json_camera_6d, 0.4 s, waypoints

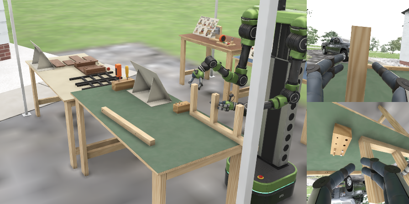R 298 -98 2464, -29 93 -23, 86 15 -48, 11, tips 0 -14 144, 12 14 146, -12 15 146. L 410 17 2210, -82 -5 -58, -53 -33 78, 59, tips 0 39 145, 12 -38 147, -12 -38 147. Base. Camera 1815, 0 -92 -38
{"right": {"position": [0.298, -0.098, 2.464], "rotation": [0.415, 0.334, 0.846, 0.864, 0.147, -0.482], "gripper": 0.011, "thumb": [0.000, -0.014, 0.144], "index": [0.012, 0.014, 0.146], "middle": [-0.012, 0.015, 0.146]}, "left": {"position": [0.410, 0.017, 2.210], "rotation": [0.227, -0.943, -0.242, -0.533, -0.329, 0.780], "gripper": 0.059, "thumb": [0.000, 0.039, 0.145], "index": [0.012, -0.038, 0.147], "middle": [-0.012, -0.038, 0.147]}, "base": [0.000, 0.000, 0.000]}

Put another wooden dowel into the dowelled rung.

{"right": {"position": [0.203, -0.057, 2.476], "rotation": [0.594, 0.053, 0.803, 0.798, 0.083, -0.596], "gripper": 0.012, "thumb": [0.000, -0.016, 0.146], "index": [0.012, 0.015, 0.147], "middle": [-0.012, 0.014, 0.147]}, "left": {"position": [0.427, 0.018, 2.221], "rotation": [0.228, -0.943, -0.242, -0.533, -0.329, 0.780], "gripper": 0.060, "thumb": [0.000, 0.039, 0.146], "index": [0.012, -0.038, 0.147], "middle": [-0.012, -0.038, 0.147]}, "base": [0.000, 0.000, 0.000]}
